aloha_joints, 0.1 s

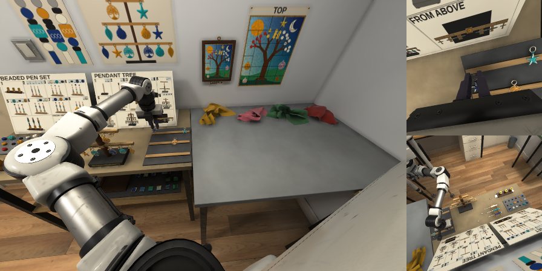R joints -36 105 90 79 79 86 -23, 858 -57 61, 13 -4 -99, -35 -94 -1, 14. Torso joints 463. Base. Camera 246 -37 483, 68 -33 -66, -44 -90 0
[-0.620, 1.825, 1.569, 1.371, 1.385, 1.499, -0.398, 0.13, 0.463, 0.000, 0.000, 0.000]

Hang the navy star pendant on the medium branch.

[-0.809, 1.851, 1.490, 1.644, 1.435, 1.362, -0.506, 0.00, 0.463, 0.000, 0.000, 0.000]
